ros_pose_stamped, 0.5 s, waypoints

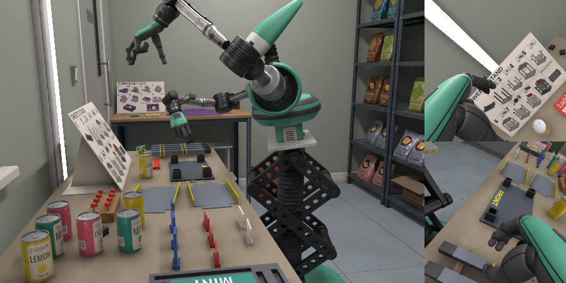R 421 -25 897, -30 -8 -95, -27 96 0, 28, tips 15 25 124, 24 68 126, 6 69 125, -10 40 66, -21 39 60. L 497 303 1243, 0 -1 -100, -100 0 0, 96, tips 15 12 123, 24 -105 124, 6 -106 125, -10 -40 66, -21 -39 60. Base. Camera 105 1602 1229, 13 -97 -20, -99 -13 -2
right_pose: {position: {x: 0.4214, y: -0.0250, z: 0.8974}, orientation: {x: 0.137, y: -0.978, z: 0.021, w: 0.154}}
right_gripper: {position: 0.0280}
right_thumb: {thumb_x: 0.0152, thumb_y: 0.0253, thumb_z: 0.1244}
right_index: {index_x: 0.0235, index_y: 0.0679, index_z: 0.1256}
right_middle: {middle_x: 0.0065, middle_y: 0.0685, middle_z: 0.1253}
right_ring: {ring_x: -0.0096, ring_y: 0.0405, ring_z: 0.0664}
right_little: {little_x: -0.0211, little_y: 0.0391, little_z: 0.0595}
left_pose: {position: {x: 0.4972, y: 0.3033, z: 1.2432}, orientation: {x: 0.708, y: -0.707, z: 0.004, w: 0.002}}
left_gripper: {position: 0.0960}
left_thumb: {thumb_x: 0.0151, thumb_y: 0.0123, thumb_z: 0.1230}
left_index: {index_x: 0.0240, index_y: -0.1054, index_z: 0.1243}
left_middle: {middle_x: 0.0060, middle_y: -0.1062, middle_z: 0.1253}
left_ring: {ring_x: -0.0102, ring_y: -0.0398, ring_z: 0.0663}
left_little: {little_x: -0.0213, little_y: -0.0390, little_z: 0.0598}
base: {forward: 0.0000, left: 0.0000, turn_left: 0.000}

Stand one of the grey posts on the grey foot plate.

right_pose: {position: {x: 0.4213, y: -0.0294, z: 0.8664}, orientation: {x: 0.137, y: -0.978, z: 0.020, w: 0.154}}
right_gripper: {position: 0.0279}
right_thumb: {thumb_x: 0.0153, thumb_y: 0.0251, thumb_z: 0.1244}
right_index: {index_x: 0.0228, index_y: 0.0682, index_z: 0.1254}
right_middle: {middle_x: 0.0065, middle_y: 0.0687, middle_z: 0.1254}
right_ring: {ring_x: -0.0097, ring_y: 0.0408, ring_z: 0.0665}
right_little: {little_x: -0.0206, little_y: 0.0391, little_z: 0.0595}
left_pose: {position: {x: 0.4971, y: 0.3027, z: 1.2434}, orientation: {x: 0.708, y: -0.707, z: 0.004, w: 0.002}}
left_thumb: {thumb_x: 0.0151, thumb_y: 0.0120, thumb_z: 0.1231}
left_index: {index_x: 0.0236, index_y: -0.1056, index_z: 0.1243}
left_middle: {middle_x: 0.0055, middle_y: -0.1062, middle_z: 0.1253}
left_ring: {ring_x: -0.0103, ring_y: -0.0400, ring_z: 0.0662}
left_little: {little_x: -0.0209, little_y: -0.0389, little_z: 0.0601}
